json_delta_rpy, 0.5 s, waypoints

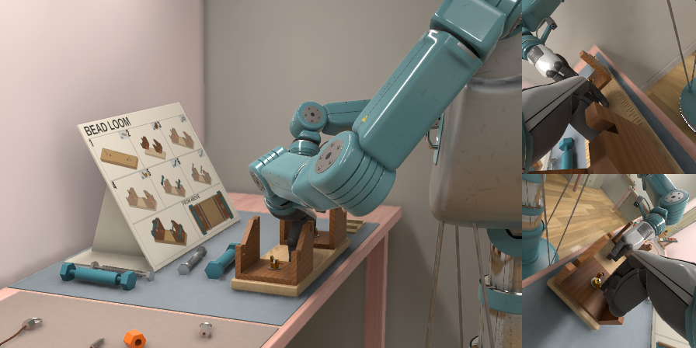R 417 -115 48, 1 0 -100, -15 99 0, 0, tips 21 44 80, 17 48 125, 6 44 74. L 381 11 15, 1 -6 -100, -1 100 -6, 11, tips 17 -28 105, 17 -66 107, 6 -43 75. Base. Camera -91 1437 471, 36 -92 -19, -93 -36 0

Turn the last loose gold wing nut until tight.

{"right": {"position": {"x": -3.3, "y": -10.2, "z": -0.8}, "rotation": {"roll": 0.0, "pitch": 0.1, "yaw": 0.0}, "thumb": {"thumb_x": 0.0, "thumb_y": 0.1, "thumb_z": -0.3}, "index": {"index_x": 0.0, "index_y": 0.0, "index_z": 0.3}, "middle": {"middle_x": 0.0, "middle_y": 0.0, "middle_z": -0.1}}, "left": {"position": {"x": -1.1, "y": 1.3, "z": -12.8}, "rotation": {"roll": -0.1, "pitch": 0.5, "yaw": -0.2}, "grip": 0.20, "thumb": {"thumb_x": -1.0, "thumb_y": 6.2, "thumb_z": 7.4}, "index": {"index_x": -1.0, "index_y": -3.9, "index_z": 2.1}, "middle": {"middle_x": 0.0, "middle_y": -0.1, "middle_z": 0.2}}, "base": {"forward": 0.0, "left": -0.1, "turn_left": 0.0}}
